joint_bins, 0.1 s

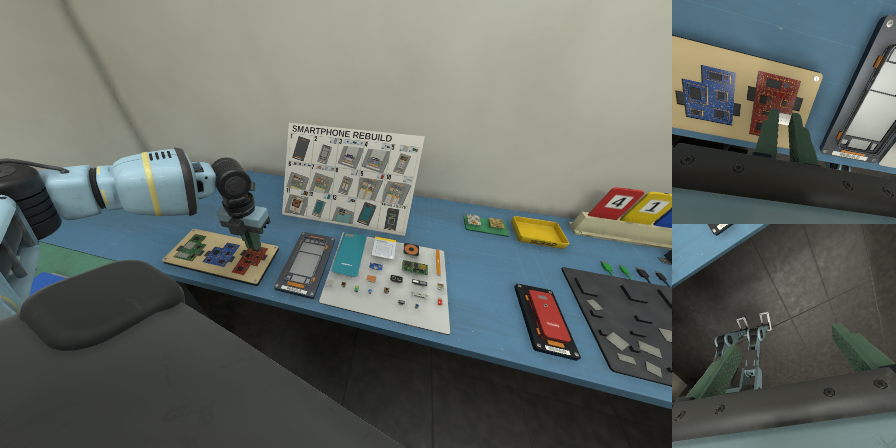R joints 21 117 14 124 120 -86 36, 335 -385 1141, 0 0 -100, 0 -100 0, 110. L joints 101 74 -96 101 85 -76 42, 440 452 888, 0 0 -100, 24 -97 0, 14. Torso joints 459. Base. Head 29 43. Camera 154 39 1381, 64 35 -68, 48 -88 0

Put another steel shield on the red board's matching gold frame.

128 128 128 128 128 128 128 255 125 126 127 126 127 131 128 22 128 128 128 128 128 128
